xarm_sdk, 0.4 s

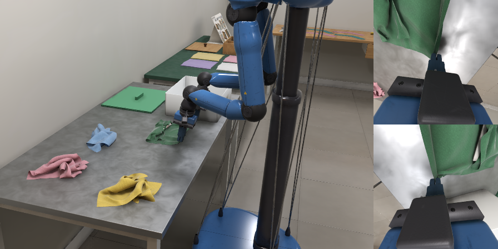R 320 -123 844, 19 0 -98, 98 -1 19, 2. L 322 120 844, 18 0 -98, -98 1 -18, 2. Base. Camera -140 1739 1612, 24 -89 -38, -96 -27 4
right.set_servo_cartesian([320.5, -123.2, 844.4, 169.3, 0.0, 89.4])
right.set_gripper_position(19)
left.set_servo_cartesian([321.6, 120.2, 843.8, -169.5, 0.2, -90.5])
left.set_gripper_position(16)
base.move(0.0, 0.0, 0.0)

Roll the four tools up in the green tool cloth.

right.set_servo_cartesian([315.6, -123.2, 841.2, 169.8, 0.0, 89.9])
right.set_gripper_position(0)
left.set_servo_cartesian([316.7, 120.2, 841.6, -169.7, 0.1, -90.5])
left.set_gripper_position(0)
